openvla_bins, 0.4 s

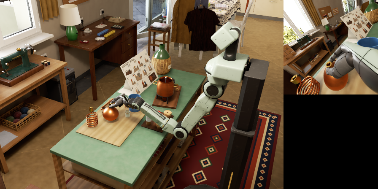R -222 75 2106, -85 42 32, 6 -52 85, 9, tips 18 35 148, 21 74 150, 8 52 77, -14 50 69. Base. Camera 1314, 1 -85 -52

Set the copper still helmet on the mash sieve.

168 78 123 128 140 135 0 129 128 128 128 128 128 128 129 127 128 129 126 128 128 128
